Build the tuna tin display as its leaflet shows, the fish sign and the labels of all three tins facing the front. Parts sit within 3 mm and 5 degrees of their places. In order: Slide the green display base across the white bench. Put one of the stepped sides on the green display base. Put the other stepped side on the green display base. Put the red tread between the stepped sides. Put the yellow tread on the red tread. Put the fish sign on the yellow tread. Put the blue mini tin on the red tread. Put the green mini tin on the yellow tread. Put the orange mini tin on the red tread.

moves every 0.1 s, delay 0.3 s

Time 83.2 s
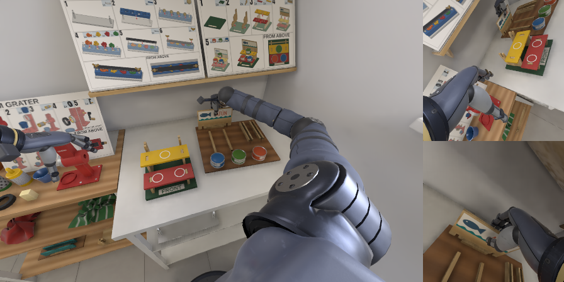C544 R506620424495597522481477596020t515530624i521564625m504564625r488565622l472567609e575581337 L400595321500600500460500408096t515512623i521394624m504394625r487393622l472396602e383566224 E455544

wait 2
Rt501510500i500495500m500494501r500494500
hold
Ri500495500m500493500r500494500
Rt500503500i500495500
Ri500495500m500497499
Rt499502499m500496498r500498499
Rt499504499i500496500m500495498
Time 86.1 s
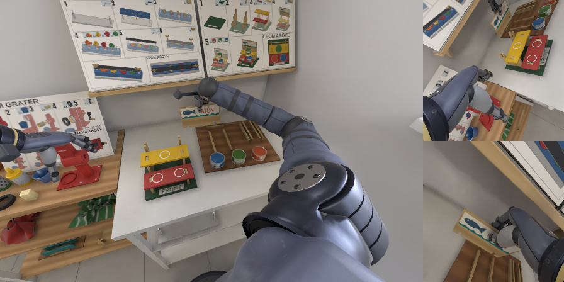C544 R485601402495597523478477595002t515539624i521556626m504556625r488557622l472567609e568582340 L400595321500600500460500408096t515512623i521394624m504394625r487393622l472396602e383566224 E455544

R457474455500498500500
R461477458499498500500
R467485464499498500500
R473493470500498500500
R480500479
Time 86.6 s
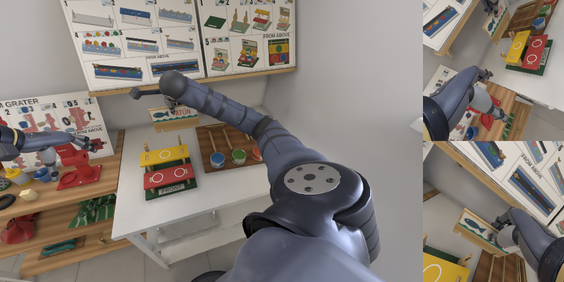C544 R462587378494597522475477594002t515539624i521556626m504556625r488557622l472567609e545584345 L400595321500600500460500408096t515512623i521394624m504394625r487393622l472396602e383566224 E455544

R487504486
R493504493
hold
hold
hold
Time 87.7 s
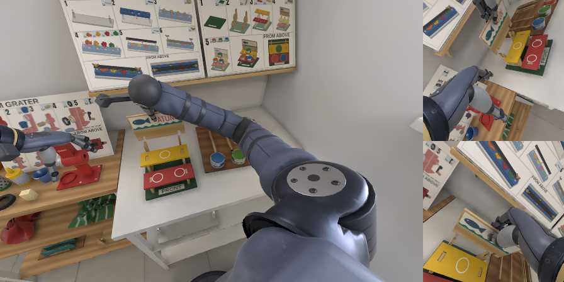C544 R450585366493597522473477594002t515539624i521556626m504556625r488557622l472567609e528585344 L400595321500600500460500408096t515512623i521394624m504394625r487393622l472396602e383566224 E455544

R501506499496495502500
hold
hold
hold
hold
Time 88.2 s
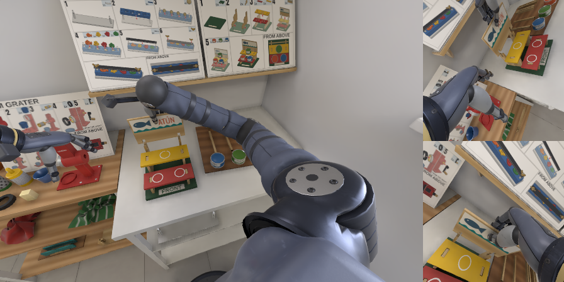C544 R450589365490598516467482593002t515539624i521556626m504556625r488557622l472567609e532587344 L400595321500600500460500408096t515512623i521394624m504394625r487393622l472396602e383566224 E455544

R500500500
hold
hold
hold
hold
R500500500
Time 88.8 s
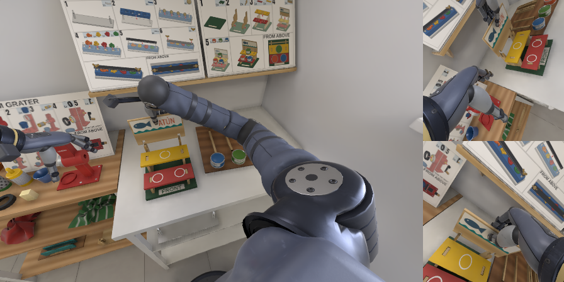C544 R450589365490598515467483593002t515539624i521556626m504556625r488557622l472567609e533587344 L400596321500600500460500408096t515512623i521394624m504394625r487393622l472396602e383566224 E455544

R500502500499500501500
R500505500
R500507500
R500509500
R500510500
R500510500
R500510499
R500510499
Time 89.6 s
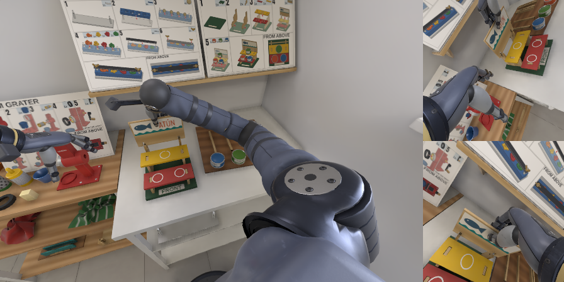C544 R450592365489598514467483593002t515539624i521556626m504556625r488557622l472567609e534589343 L400595321500600500460500408096t515512623i521394624m504394625r487393622l472396602e383566224 E455544

R501510500
R501510500
R500510500
R500509500
R500508500
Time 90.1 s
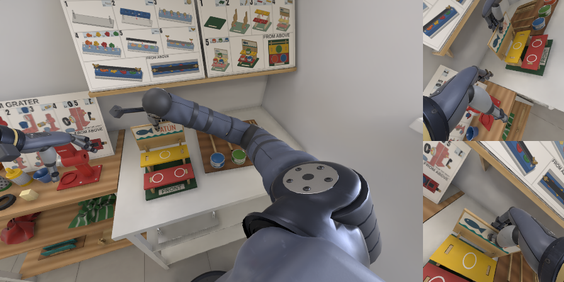C544 R450598365489598514467483593002t515539624i521556626m504556625r488557622l472567609e536591342 L400596321500600500460500408096t515512623i521394624m504394625r487393622l472396602e383566224 E455544

hold
R500501500
hold
R500501500
hold
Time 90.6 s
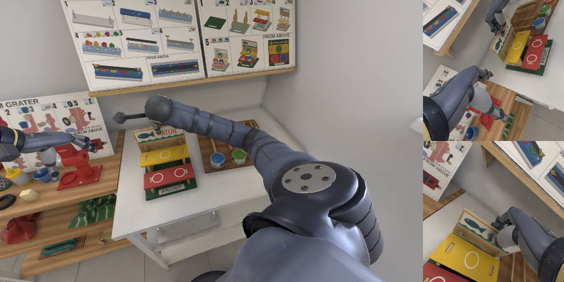C544 R450602365489598514467483593002t515539624i521556626m504556625r488557622l472567609e537593341 L400595321500600500460500408096t515512623i521394624m504394625r487393622l472396602e383566224 E455544

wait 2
Rt499500500i500498499m500500501
Rt500499500i500499500m500499500
Rt500499500i500501500m500501500r500502500l500502500
Rt500498500i500503500m500503499r500503500l500503500
Rt500497500i500504500m500504500r500505500l500505500
Rt500492499i500509499m500508500r500508500l500508500
Rt500485500i500515499m500516501r500510500l500514500
Rt500478500i500521499m500518500r500521500l500519499
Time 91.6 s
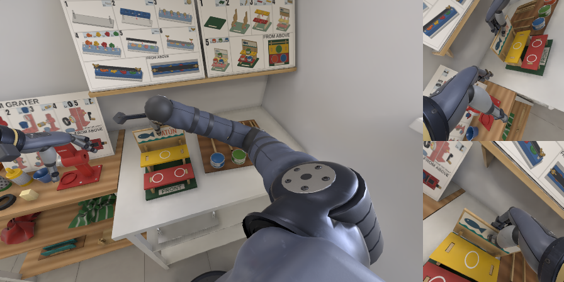C544 R450602365489598514467483593005t515537625i521558626m504557625r488559622l472568609e537593341 L400596321500600500460500408096t515512623i521394624m504394625r487393622l472396602e383566224 E455544

Rt500474500i500524500m500521501r500526500l500522496
Rm500518500r500519500l500513496
Rl500505498
Rl500498501
Rl501496502
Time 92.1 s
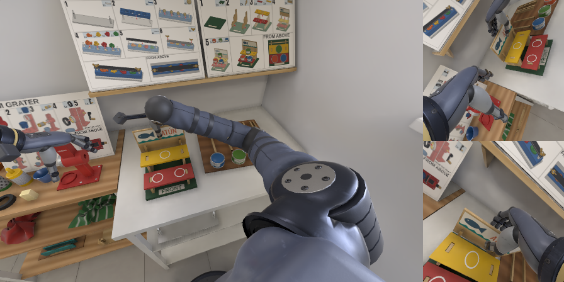C544 R450602365489598514467483593050t515515625i521581626m504578625r487581622l472591608e537593341 L400595321500600500460500408096t515512623i521394624m504394625r487393622l472396602e383566224 E455544

hold
hold
hold
hold
hold
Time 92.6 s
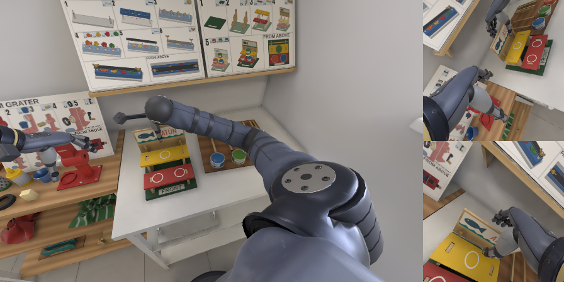C544 R450602365489598514467483593071t515504624i521589626m504590625r487590622l473593608e537593341 L400595321500600500460500408096t515512623i521394624m504394625r487393622l472396602e383566224 E455544

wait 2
R501497499
R501492499
R502485498
R502477496
R504474494
R505474493500499499500
R510478488500498498500e499488506
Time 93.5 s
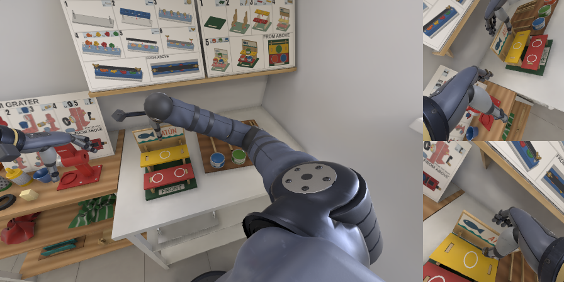C544 R450599365489598514467483593071t515504624i521589626m504590625r487590622l473592608e536592342 L400595321500600500460500408096t515512623i521394624m504394625r487393622l472396602e383566224 E455544

R516481481500497497500e505487506
R522488478501495495500e515484507
R526496480502493494500e527477508
R529510486504490491500e538482505
R532525494505487489500e545491498
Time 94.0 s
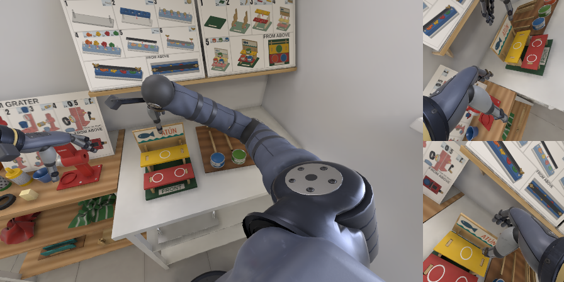C544 R455586359491599514464484592071t515504624i521590626m504590625r487590622l473592608e535586344 L400595321500600500460500408096t515512623i521394624m504394625r487393622l472396602e383566224 E455544

R535539498506484486500e553497492
R539547501508482485500e561493487
R542550501509481484500e562490482
R544551501509480484500e558486478
R541548500509481484500e549478481
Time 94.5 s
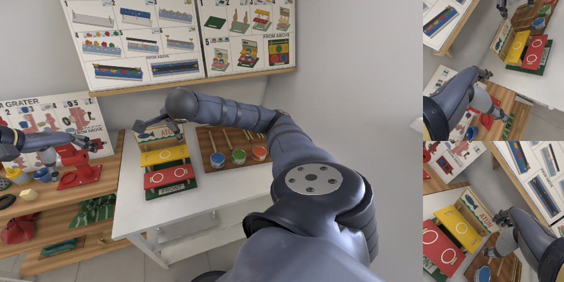C544 R471595353505597522444485581071t515504624i521590626m504590625r487590622l473592608e556579345 L400595321500600500460500408096t515512623i521394624m504394625r487393622l472396602e383566224 E455544

R537544500508483486500e537474484
R533537500507486488500e529477486
R531533498506488490500
R526525497505491493500
R519517497503494496500
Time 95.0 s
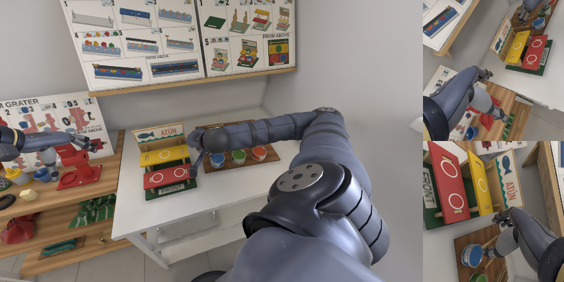C544 R493620355521588542417494555071t515504624i521590626m504590625r487590622l473592608e583570335 L400595321500600500460500408096t515512623i521394624m504394625r487393622l472396602e383566224 E455544

R511509498502497498500
hold
R500501500500500500500
R500500500
hold
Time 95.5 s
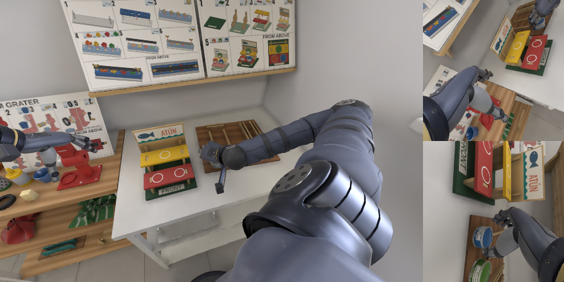C544 R505632354524582552409500542071t515504624i521590626m504590625r487590622l473592608e591563330 L400596322500600500460500408096t515512623i521394624m504394625r487393622l472396602e383566224 E455544

hold
hold
hold
R501505503t500498500i500502500m500501500r500502500l500501500
R503511507
R504515509
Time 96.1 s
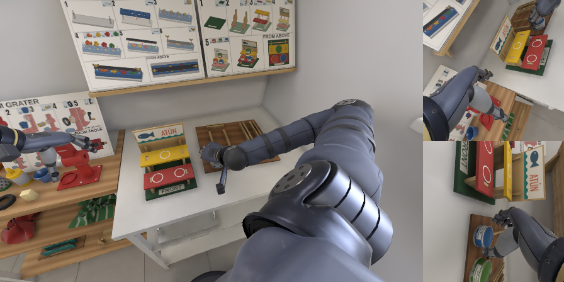C544 R506632354524582552409500542071t515504624i521590626m504590625r487590622l473592608e591562330 L400596321500600500460500408096t515512623i521394624m504394625r487393622l472396602e383566224 E455544

R505516511
R505515510
R504513508
R502507504
hold
